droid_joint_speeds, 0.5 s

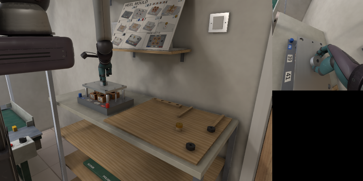R joints -24 58 11 107 -41 -20 0, 426 328 137, 5 0 -100, 36 93 2, 34, tips 15 23 124, 24 71 125, 5 71 125, -10 43 56, -22 42 51. Torso joints 874. Base. Camera -9 -557 380, 58 76 -29, 80 -60 -1

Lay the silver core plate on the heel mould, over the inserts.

[0.00, 0.01, 0.00, 0.00, 0.00, 0.00, 0.00, 0.81, 0.000, 0.000, 0.000, 0.000, 0.000, 0.000, 0.000, 0.000, 0.000, 0.000, 0.000, 0.000, 0.000, 0.000, 0.000, 0.000, 0.000, 0.000, 0.000]
